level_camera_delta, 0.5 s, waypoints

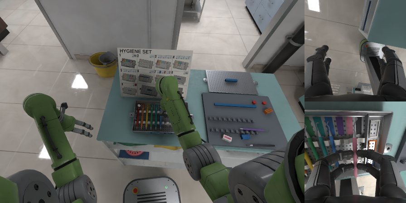R 108 723 381, 19 98 -1, 98 -19 -4, 4, tips 18 -10 130, 18 10 131, -18 10 131, -18 -10 131. L -367 660 245, 0 100 0, 100 0 10, 126, tips 18 74 147, 18 -74 147, -18 -74 147, -18 74 147. Base. Head -6 57. Camera 1647, 0 84 54, 100 0 0

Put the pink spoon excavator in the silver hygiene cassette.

R497515500500499501496t500504498i500492496m500492496r500508495 L501500500 B500500500
